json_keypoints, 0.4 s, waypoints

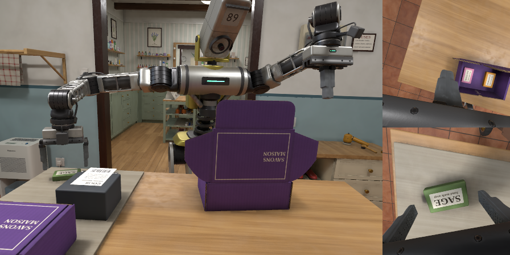R 293 -542 55, 0 0 -100, -15 99 0, 108. L 545 178 313, 25 -3 -97, -12 -99 0, 0. Base. Camera 1132 -299 355, -96 19 -21, 19 98 3
{"right": {"points": [293.1, -542.2, 174.9, 302.9, -605.6, 55.0, 283.6, -478.8, 54.9]}, "left": {"points": [514.7, 181.9, 429.5, 544.1, 168.5, 313.5, 546.5, 188.4, 313.5]}, "base": [0.0, 0.0, 0.000]}

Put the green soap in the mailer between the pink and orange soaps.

{"right": {"points": [292.2, -541.8, 146.1, 301.5, -605.5, 26.2, 283.1, -478.5, 26.0]}, "left": {"points": [514.9, 181.7, 429.4, 544.2, 168.2, 313.4, 546.6, 188.6, 313.4]}}
